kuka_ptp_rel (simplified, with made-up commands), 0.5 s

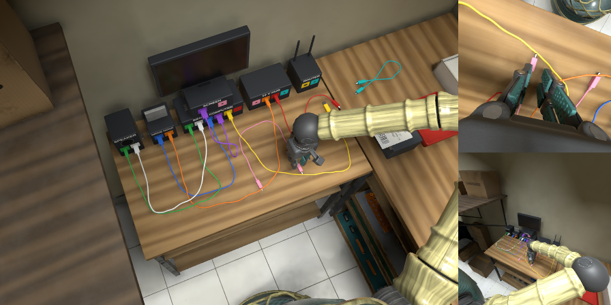R joints 131 48 37 125 -77 -60 -120, 597 -244 55, 0 0 -100, -2 100 0, 21. Torso joints 534. Camera 206 136 1320, 36 -13 -92, -36 -93 -1

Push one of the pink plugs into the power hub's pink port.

PTP_REL {A1 -2.72, A2 0.36, A3 -1.20, A4 -0.44, A5 -3.22, A6 2.00, A7 1.12}
